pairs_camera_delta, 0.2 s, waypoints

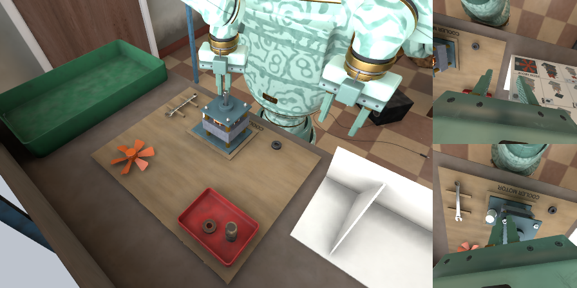R 21 -146 673, 3 65 76, 97 16 -18, 9. L 246 -44 504, 3 65 76, 76 48 -44, 52. Base. Camera 1375, -3 -65 -76

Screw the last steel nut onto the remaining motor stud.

R: position x=+0 y=+1 z=+2 grip=-9 | L: position x=-1 y=-1 z=+0 rotation rx=-0.3 ry=+0.1 rz=-0.2 | base forward=+0 left=+0 turn_left=+0.0
